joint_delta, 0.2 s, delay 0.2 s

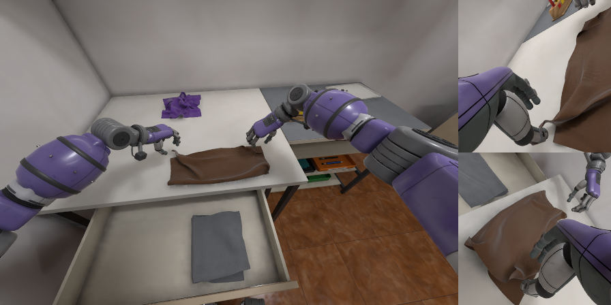R joints 93 29 -72 55 106 -71 -95, 602 -126 882, 23 2 -97, -29 96 -4, 39, tips 15 20 124, 21 74 125, 4 74 125, -13 75 122. L joints 58 52 -39 99 56 -49 -7, 572 233 886, 22 3 -98, -79 59 -16, 40, tips 15 -19 124, 24 -75 125, 7 -74 125, -10 -40 66. Torso joints 445. Base. Head 0 49. Camera 159 0 1327, 66 0 -75, 0 -100 0

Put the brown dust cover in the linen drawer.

R515507505521509473568501t500499500i500500500m500500500r500500500 L568483484447603436399500t500500500i500500500m500500500r500500500 B500500500
